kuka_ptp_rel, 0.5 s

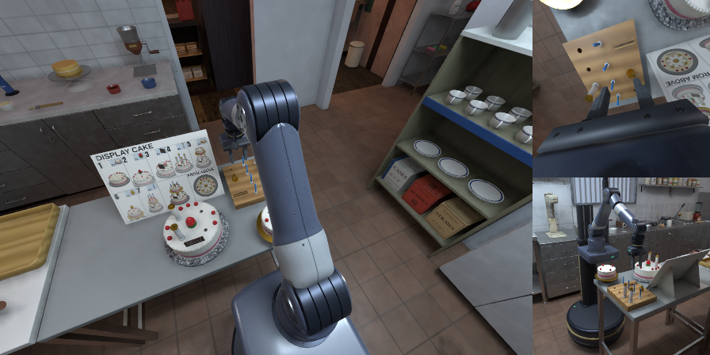R joints 0 48 64 0 67 0, 610 5 197, 0 1 -100, -1 100 1, 44. Torso joints 537. Base. Camera 14 125 779, 60 -24 -76, -37 -93 0

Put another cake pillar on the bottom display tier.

PTP_REL {A1 8.42, A2 7.57, A3 -11.40, A4 0.03, A5 3.74, A6 -8.18}
